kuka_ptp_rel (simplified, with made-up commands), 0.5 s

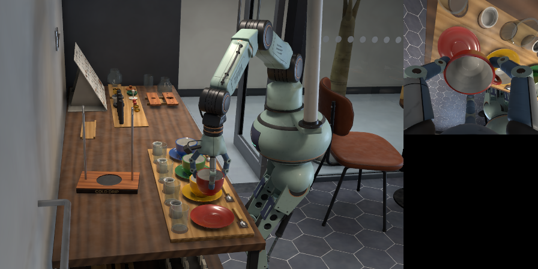R joints -58 53 65 -6 59 151, 329 546 145, 0 -1 -100, -1 -100 1, 79, tips 0 -50 147, 40 22 146, -40 22 147. Torso joints 304. Base. Camera 499 1905 834, -9 -92 -37, -100 8 5

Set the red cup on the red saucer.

PTP_REL {A1 -1.64, A2 8.81, A3 -8.38, A4 -0.19, A5 -0.23, A6 4.60}
GRIP(63.9)
